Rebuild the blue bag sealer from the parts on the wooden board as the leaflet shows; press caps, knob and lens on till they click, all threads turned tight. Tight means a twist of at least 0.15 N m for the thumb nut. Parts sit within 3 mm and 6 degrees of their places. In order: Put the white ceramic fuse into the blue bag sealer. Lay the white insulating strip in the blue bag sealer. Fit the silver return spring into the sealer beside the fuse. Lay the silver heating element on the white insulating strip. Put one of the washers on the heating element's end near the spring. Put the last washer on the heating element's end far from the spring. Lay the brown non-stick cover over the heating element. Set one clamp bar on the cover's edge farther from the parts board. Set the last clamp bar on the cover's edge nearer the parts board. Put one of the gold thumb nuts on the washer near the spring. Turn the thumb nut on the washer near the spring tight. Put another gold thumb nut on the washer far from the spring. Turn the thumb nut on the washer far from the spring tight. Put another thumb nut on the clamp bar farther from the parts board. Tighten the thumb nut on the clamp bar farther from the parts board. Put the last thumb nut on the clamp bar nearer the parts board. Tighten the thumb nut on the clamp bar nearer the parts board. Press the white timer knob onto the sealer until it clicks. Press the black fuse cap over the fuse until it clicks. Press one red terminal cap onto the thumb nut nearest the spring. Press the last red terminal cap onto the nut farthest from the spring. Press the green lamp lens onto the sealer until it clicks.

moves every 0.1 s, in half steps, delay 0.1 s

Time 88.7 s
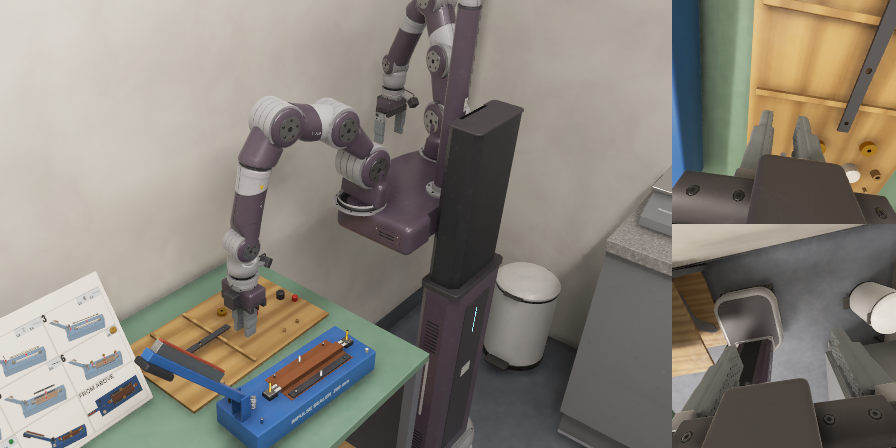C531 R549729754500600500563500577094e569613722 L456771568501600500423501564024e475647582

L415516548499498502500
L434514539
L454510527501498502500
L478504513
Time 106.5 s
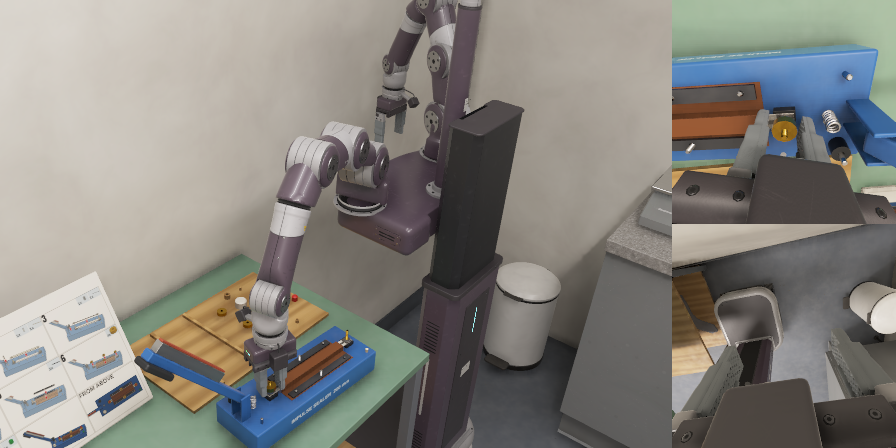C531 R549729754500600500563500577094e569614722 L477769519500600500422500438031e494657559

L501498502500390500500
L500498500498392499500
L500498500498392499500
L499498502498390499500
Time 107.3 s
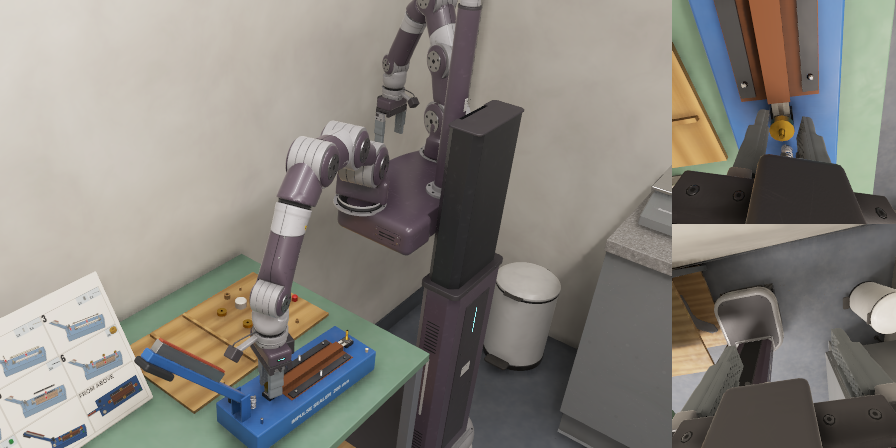C531 R549729754500600500563500577094e569614722 L477769519500600500554500416031e494657559

hold
L499498502
L497498503500500500495
hold
L499498502500500500495
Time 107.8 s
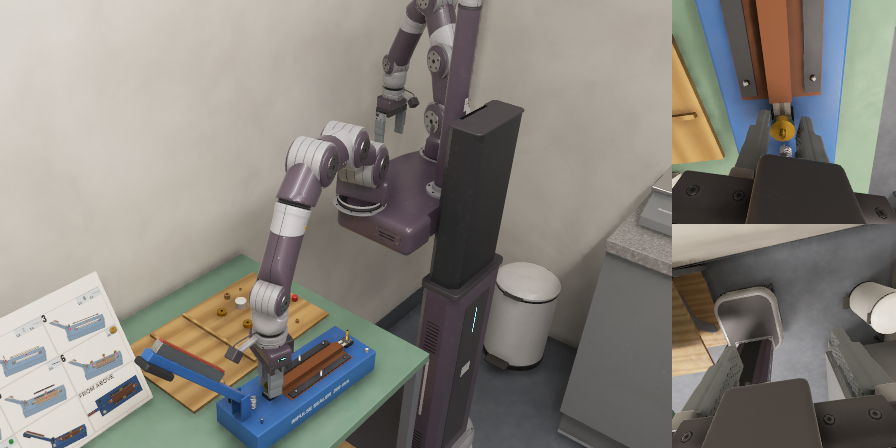C531 R549729754500600500563500577094e569614722 L477769519500600500554500416026e494657560

hold
L499498502500500500495
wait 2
L499498502500506500500
L499498502499520502500
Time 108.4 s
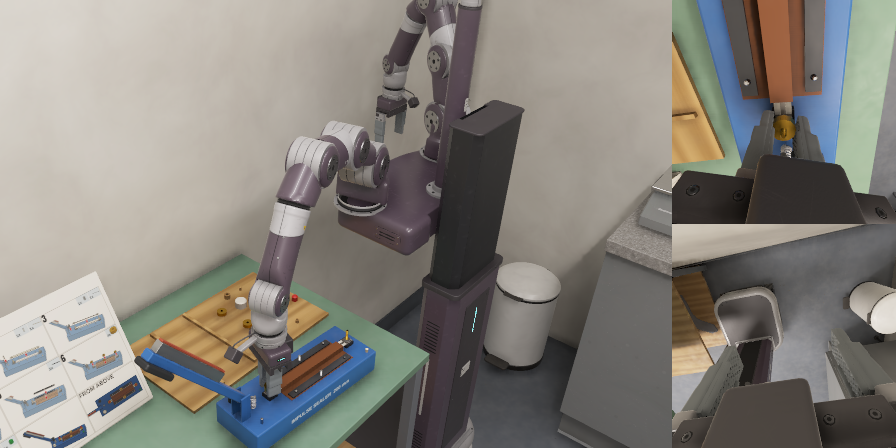C531 R549729754500600500563500577094e569614722 L477769519500600500554500416022e494658560

L499498502499556502500
L499498502500592500500
L499498502500610500500
L499498502499614502500
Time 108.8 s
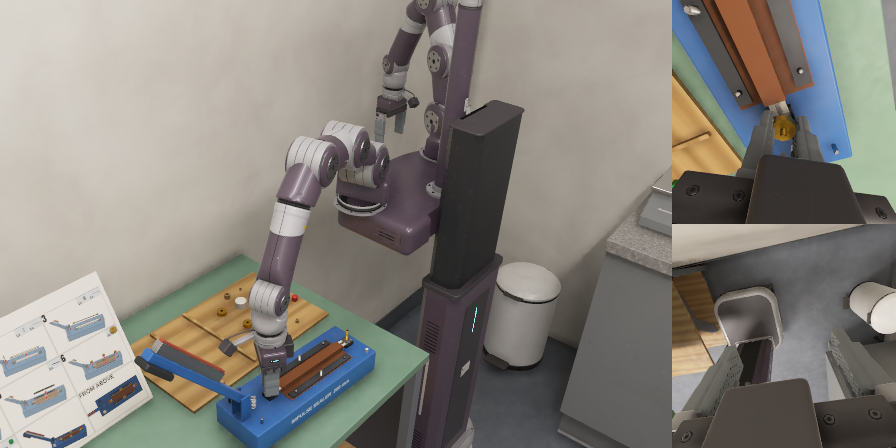C531 R549729754500600500563500577094e569614722 L477769519500600500519500402022e494657560

L499498502499614502500
L499498502502614501500
L499498502502614501500
L499498502500614500500
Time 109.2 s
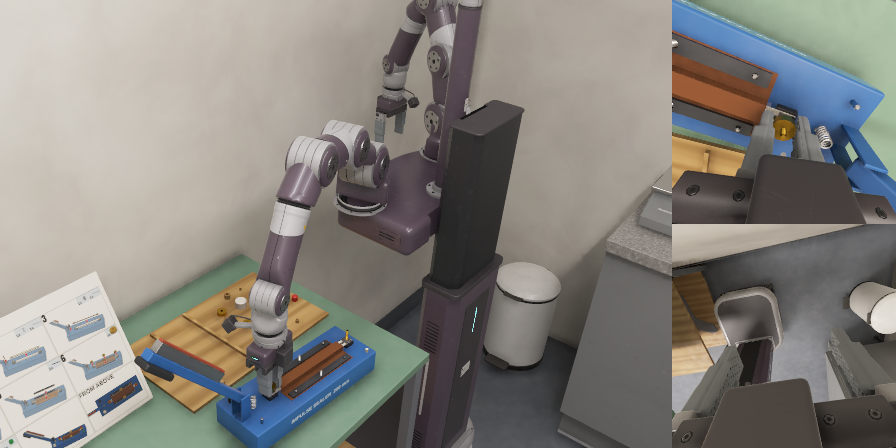C531 R549729754500600500563500577094e569614722 L477769519500600500441500419022e494657560

L499498502500614500500
L499498502502614501500
L501498502502616501500
L501498502502616501500
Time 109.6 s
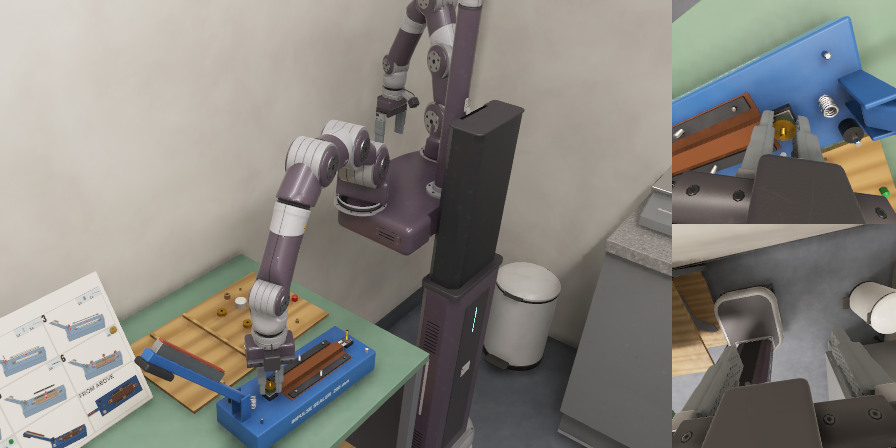C531 R549729754500600500563500577094e569614722 L477769519500600500401500489022e494658560

Re501500498 L499498502500614500500e497494495
L499498502500612500500
L499498502502614501500
L499498502502614501500
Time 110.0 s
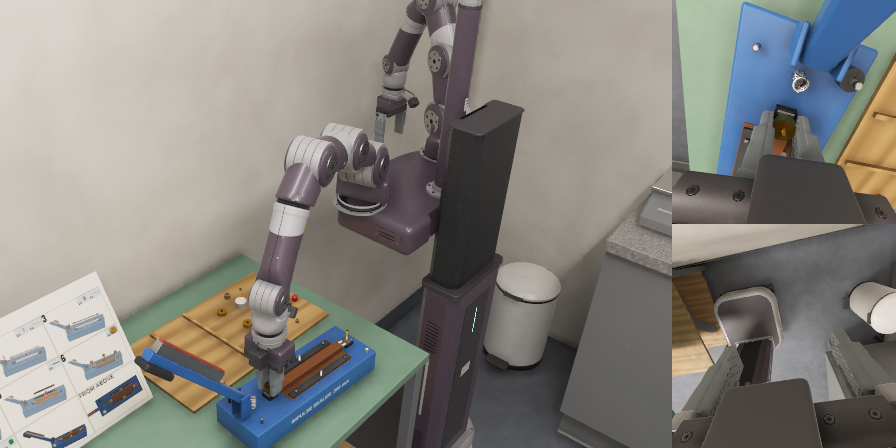C531 R549729754500600500563500577094e569614722 L477769519500600500425500566022e494657559

L499498502500616500500
L499498502499616502500
L499498502501614502500
L501498502502614501500
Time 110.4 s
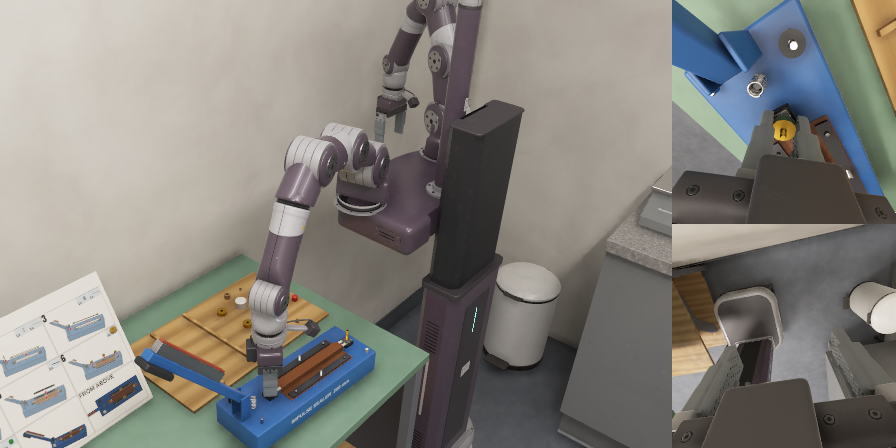C531 R549729754500600500563500577094e569614722 L477769519500600500498500600022e494657559

L501498502500614500500
L501498502500614500500
L499498502500614500500
L499498502500616500500
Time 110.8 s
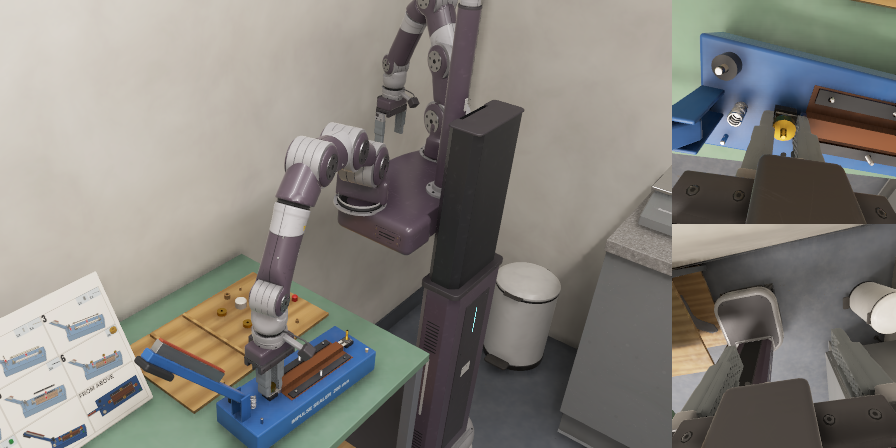C531 R549729754500600500563500577094e569614722 L477769519500600500572500570022e494657559

L499498502502614501500
L499498502502606501500
L501498502500568500500
L499498502500528500500
